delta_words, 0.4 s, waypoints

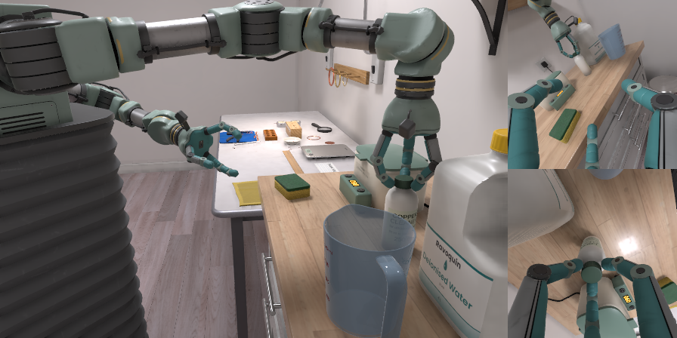R 262 252 603, 0 100 0, -56 0 83, 32, tips 0 -25 145, 21 11 146, -20 11 145. L -74 272 817, 75 17 -64, -65 0 -76, 98, tips 0 57 147, 50 -29 146, -49 -29 147. Camera 394, -1 35 94, 100 3 0

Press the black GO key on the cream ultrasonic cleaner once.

R away 1 open 14t500494501i505504501m494504502 L right 0 open 1t500501500i501500500m500500500
